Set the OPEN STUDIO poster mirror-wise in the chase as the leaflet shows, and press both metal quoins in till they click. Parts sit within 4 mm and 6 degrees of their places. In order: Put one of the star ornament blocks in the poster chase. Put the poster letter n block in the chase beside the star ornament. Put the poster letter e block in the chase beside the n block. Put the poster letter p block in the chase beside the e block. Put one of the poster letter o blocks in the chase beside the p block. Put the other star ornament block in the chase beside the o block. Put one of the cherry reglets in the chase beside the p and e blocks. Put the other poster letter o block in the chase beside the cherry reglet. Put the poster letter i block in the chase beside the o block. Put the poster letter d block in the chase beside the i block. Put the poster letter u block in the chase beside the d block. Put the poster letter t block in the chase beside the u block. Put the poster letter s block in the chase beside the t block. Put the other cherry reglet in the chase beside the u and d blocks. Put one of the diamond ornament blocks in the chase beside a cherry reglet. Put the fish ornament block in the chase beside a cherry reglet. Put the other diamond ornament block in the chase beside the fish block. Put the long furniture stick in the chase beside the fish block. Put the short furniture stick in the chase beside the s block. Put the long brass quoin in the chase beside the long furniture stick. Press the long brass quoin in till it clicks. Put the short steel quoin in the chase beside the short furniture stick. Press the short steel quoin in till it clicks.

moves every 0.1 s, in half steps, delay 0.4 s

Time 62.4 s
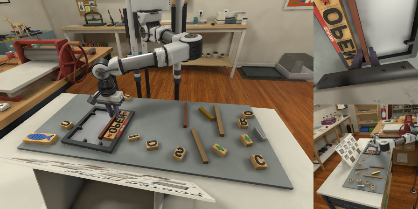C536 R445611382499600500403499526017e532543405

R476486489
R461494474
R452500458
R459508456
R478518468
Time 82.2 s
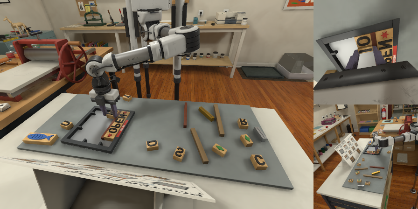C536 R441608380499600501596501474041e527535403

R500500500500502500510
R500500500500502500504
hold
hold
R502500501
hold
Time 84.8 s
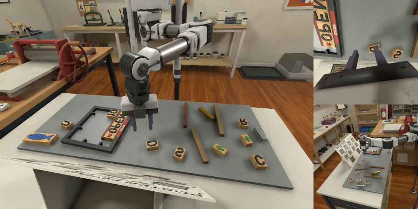C536 R483597343498600501599501510045e542531412

R501506498
hold
hold
hold
hold
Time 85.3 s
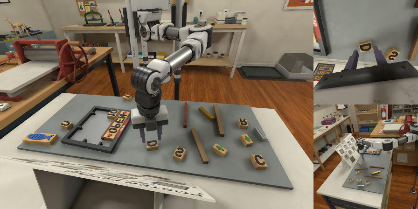C536 R489604339499600501599501515045e542536411

hold
R500508500500500500506
R500518500
R500526500
R500526500
R500522500
R500516500
R500508500
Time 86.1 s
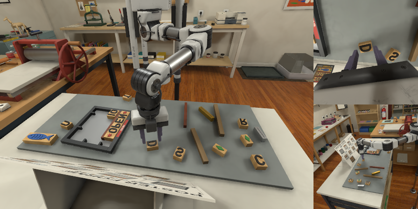C536 R489606339499600500599501515046e541537411

hold
hold
R500500500500500500482
hold
hold
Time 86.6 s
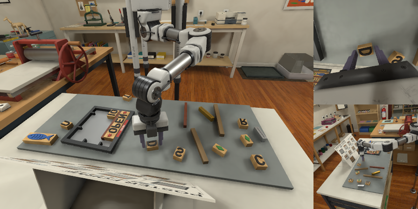C536 R489611339499600500599501515051e541539411

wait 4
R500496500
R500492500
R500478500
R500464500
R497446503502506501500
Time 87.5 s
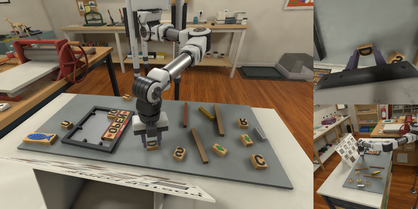C536 R489611339499600500599501515041e541539411

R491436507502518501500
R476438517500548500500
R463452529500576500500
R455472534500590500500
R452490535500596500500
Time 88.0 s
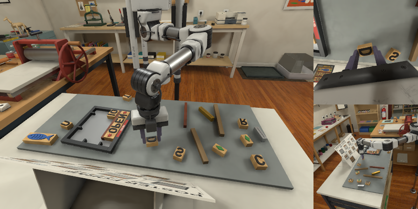C536 R488601339499600501599501512042e541533411

R450498534500598500500
R452500535502598501500
R452500535502598501500
R452500535500598500500
R452502535500598500500e488510491
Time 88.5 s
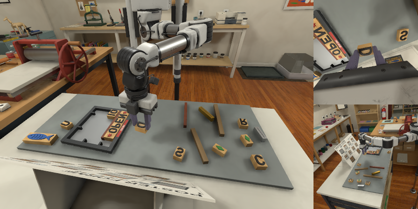C536 R478593347499600500581501442041e541530411

R453502533500598500500e487512491
R453500533502598501500e485508490
R452500535502598501500e483504489
R452500535500598500500e483504489
R450500534500598500500e481506488
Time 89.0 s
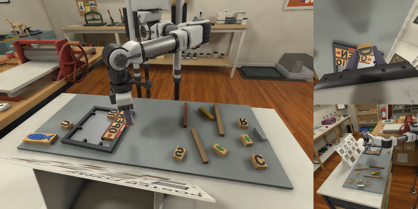C536 R465593356499600501505501400041e538532409

R450500534500598500500e479506488
R452502535500598500500e477506487
R452504535500596500500e477506487
R455512534502594501500e475510486
R461526530500582500500e477520487
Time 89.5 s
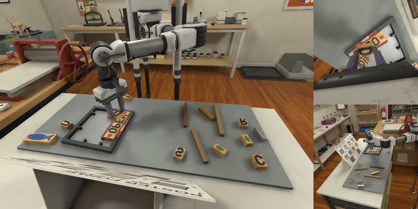C536 R454593364499600501431500428041e534533407

R470538523500564500500
R480538514500542500500
R488534508500524500500
R494518504499510502500
R499508502500504500500
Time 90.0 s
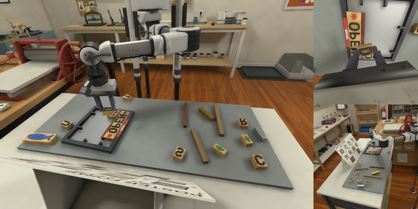C536 R442595373499600501400499504041e527536403

hold
R500502500500500500500
R500500500
hold
hold
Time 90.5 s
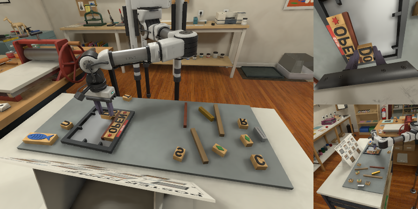C536 R439602375499600501403499526041e525539402

hold
R502510501e500510500
R504520501e504516501
R502528501e504518501
R500526500e499514502
R502520501
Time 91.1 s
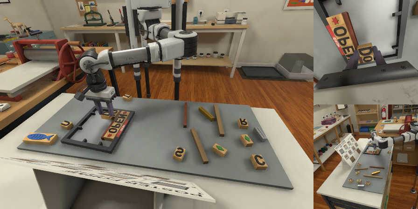C536 R439602375499600501403499526041e525540402

R503514503
hold
R501502503
hold
hold
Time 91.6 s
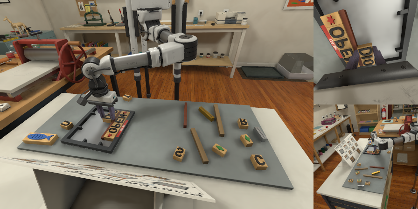C536 R440608376499600501403499526041e526543402

hold
R500498500500500500510
R500498500500500500504
hold
hold
R503494499
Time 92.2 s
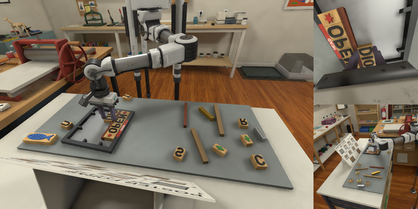C536 R440609376499600501403499526041e526544403

R503480499
R494464500
R483450500
R456448496500504500500
R425454488500508500500
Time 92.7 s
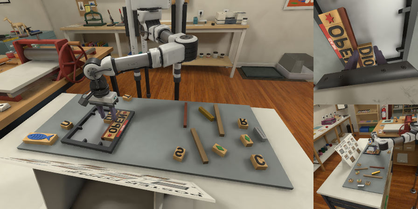C536 R440608376499600501403499526045e526543403

R400468487500510500500
R389482487500510500500
R387496487500510500500
R390508486500510500500
R400522487498508499500
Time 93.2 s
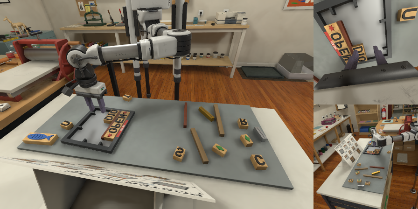C536 R428596375499600501404499529045e518537399

R418532490497508501500
R443536491
R466532493499502502500
R482524495
R493514497
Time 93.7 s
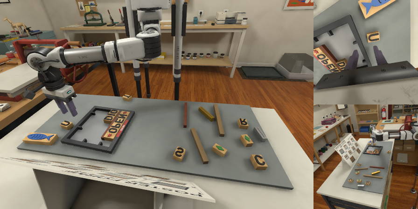C536 R400598371500600502407500537045e490537394

hold
hold
R500500500500502500500
hold
hold
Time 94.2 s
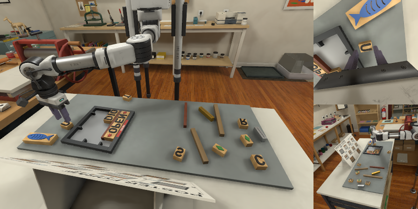C536 R394604370500600501408499539045e480540395

hold
R500508500500500500506
R499518502
R499526502
R500526500
R500522500
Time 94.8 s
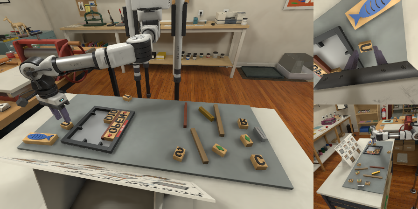C536 R394604370500600501408499540045e480540395

R500516500
hold
hold
hold
R500500500500502500482
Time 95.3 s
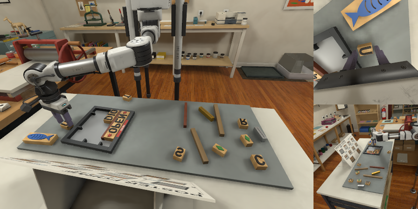C536 R394610371500600502408499540051e480543395

hold
hold
hold
hold
hold
hold
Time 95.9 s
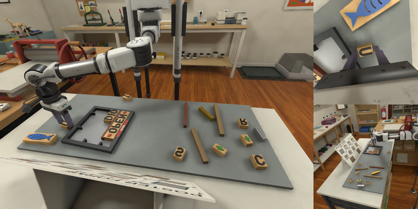C536 R394611370500600501409499541051e480543395

hold
R500498500
R500496500
R500486500
R500474500
R503458499500496500500
R504442500500492500500e509476499
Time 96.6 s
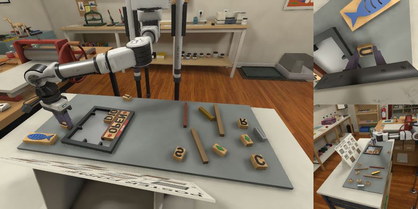C536 R394611370500600502409499541041e480543395

R513436501500474500500e514476497
R526442499500444500500
R535458498500422500500
R539478498500414500500
R541492499500410500500
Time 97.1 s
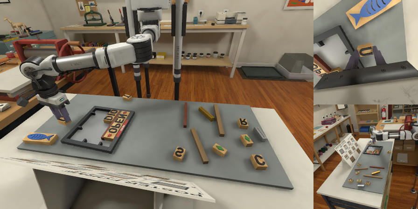C536 R394600370499600501407499536041e482538395

R542500497502408501500
R542500497502408501500
R541500499500408500500
R541500499500408500500
R542500497502408501500
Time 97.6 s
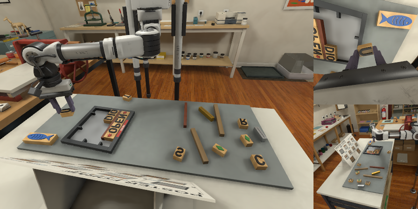C536 R404592370499600501407500464041e492535394

R544500498502408501500
R544500498501408498500
R541500499501410498500e534500507
R541500499500410500500e536502507
R542500497500408500500e541502509
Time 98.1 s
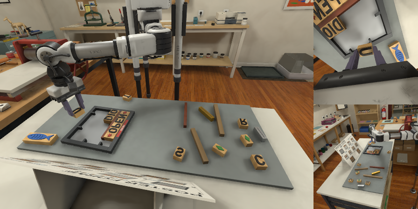C536 R414592369499600501457500410041e501534395

R542500497500408500500
R541506499500408500500
R541510499500408500500
R537520497500418500500
R531534497500434500500
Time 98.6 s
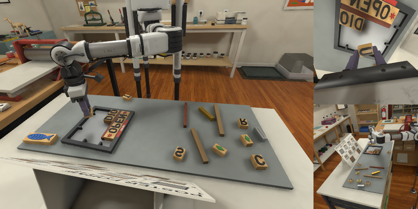C536 R425592369499600501538501408041e511533397

R522538498500452500500
R513534499500470500500
R506526500500484500500
R502514501
R502504501500498500500
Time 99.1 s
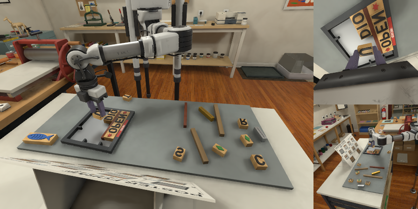C536 R435597368499600501591501459041e520534400

hold
R500500500
hold
hold
hold
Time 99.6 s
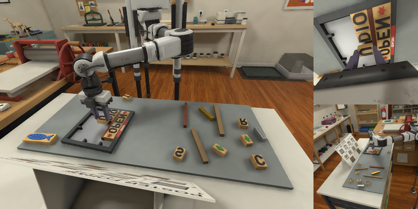C536 R437602368499600501596501474041e521537400

R502510501
R503522499
R503528499
R502528501
R501520503
R503512503
R503506503
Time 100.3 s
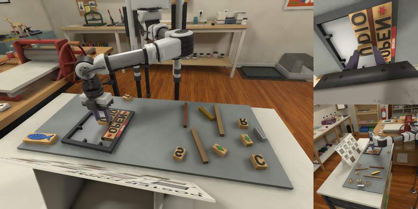C536 R437606368499600501596501474041e521539400

hold
R502500501
hold
hold
hold
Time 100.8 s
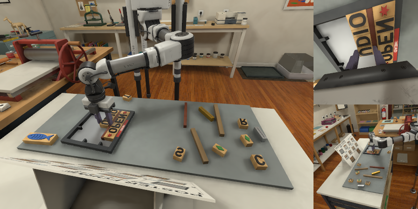C536 R438609369499600501596501474041e522540401

R500500500500500500510
R500500500500500500504
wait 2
R503492499
R502476501
R502458507
R505444519500502500500
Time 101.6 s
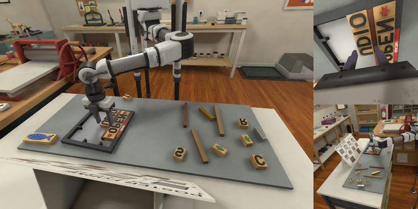C536 R438609369499600501596501474048e522540401

R514442548500506500500e525474512
R523452586500512500500e543478521
R532468611500516500500e556486528
R535484621502516501500
R535500625503516499500
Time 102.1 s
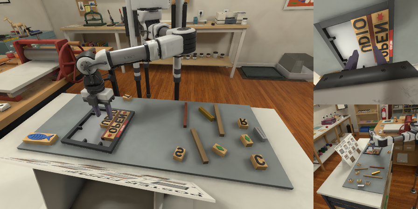C536 R439598374499600500596501472045e525535402

R535510625503516499500
R533520615502514501500
R527534596502512501500
R519540567503510499500
R512536541501506498500
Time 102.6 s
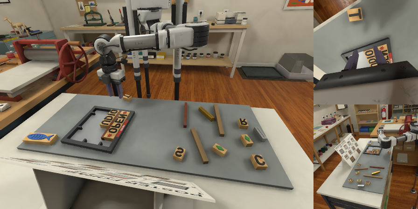C536 R448594404499600500591501458045e539532410

R507526522
R503514510
hold
hold
hold
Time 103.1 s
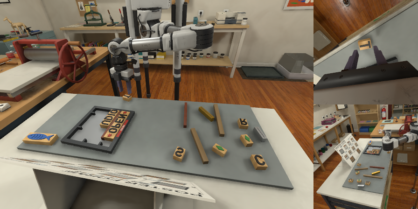C536 R453603421499600500588501452045e543535412

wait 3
R500510500500502500506
R499520502
R499526502
R500526500e502524501
R501520498e504520501
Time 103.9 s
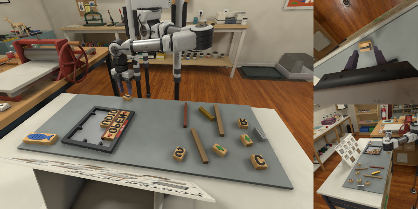C536 R453603421499600500588501452045e543536412

R501514498e502512501
R500508500500500500500e500504500
Re500502500
hold
hold
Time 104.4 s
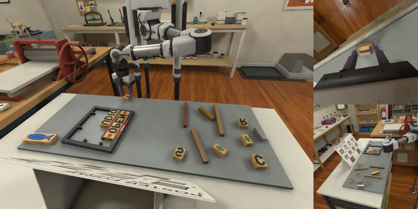C536 R453609421499600501587501451051e543540412

R500500500500500500482
hold
hold
hold
hold
hold
